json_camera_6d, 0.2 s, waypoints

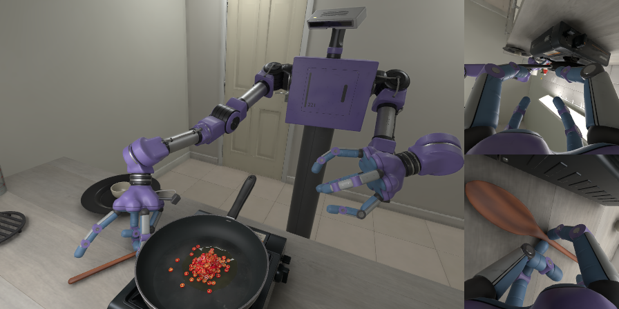R -264 267 686, -1 99 -10, -83 -7 -56, 84, tips 0 35 122, 29 0 176, 0 139 161, 5 1 165. L 240 86 627, -93 32 16, 29 94 -18, 84, tips 0 52 179, 52 0 179, 0 -51 179, -51 0 178. Camera 1449, 5 -91 -41
{"right": {"position": [-0.264, 0.267, 0.686], "rotation": [0.565, -0.077, -0.822, -0.825, -0.066, -0.561], "gripper": 0.084, "thumb": [0.000, 0.035, 0.122], "index": [0.029, 0.000, 0.176], "middle": [0.000, 0.139, 0.161], "ring": [0.005, 0.001, 0.165]}, "left": {"position": [0.240, 0.086, 0.627], "rotation": [0.208, 0.123, 0.970, 0.292, 0.939, -0.182], "gripper": 0.084, "thumb": [0.000, 0.052, 0.179], "index": [0.052, 0.000, 0.179], "middle": [0.000, -0.051, 0.179], "ring": [-0.051, 0.000, 0.178]}}

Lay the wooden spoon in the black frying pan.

{"right": {"position": [-0.264, 0.255, 0.680], "rotation": [0.564, -0.079, -0.822, -0.825, -0.067, -0.561], "gripper": 0.085, "thumb": [0.000, 0.035, 0.122], "index": [0.017, 0.000, 0.169], "middle": [0.000, 0.139, 0.161], "ring": [0.007, 0.000, 0.164]}, "left": {"position": [0.240, 0.086, 0.627], "rotation": [0.212, 0.124, 0.969, 0.290, 0.939, -0.184], "gripper": 0.084, "thumb": [0.000, 0.053, 0.178], "index": [0.051, 0.000, 0.179], "middle": [0.000, -0.051, 0.179], "ring": [-0.051, 0.000, 0.178]}}
